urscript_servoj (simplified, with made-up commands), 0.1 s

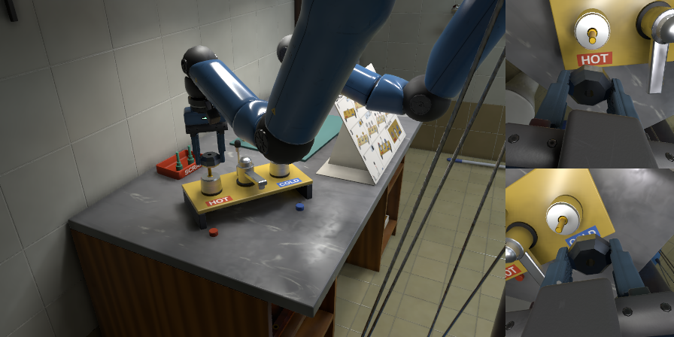R joints -18 18 93 0 -111 50, 513 -71 170, -1 0 -100, -52 -85 0, 47. L joints -7 23 85 0 -109 -24, 566 154 174, -1 0 -100, -52 -85 0, 47. Torso joints 786. Base. Camera -223 631 601, 71 -54 -45, -63 -78 -5
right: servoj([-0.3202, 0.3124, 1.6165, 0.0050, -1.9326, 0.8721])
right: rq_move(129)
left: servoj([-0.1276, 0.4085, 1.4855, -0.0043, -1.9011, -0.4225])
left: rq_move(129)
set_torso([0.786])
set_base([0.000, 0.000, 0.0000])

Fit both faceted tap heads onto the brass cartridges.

right: servoj([-0.3236, 0.4021, 1.4844, 0.0048, -1.8806, 0.9450])
right: rq_move(155)
left: servoj([-0.1451, 0.4920, 1.3489, -0.0005, -1.8354, -0.4823])
left: rq_move(155)
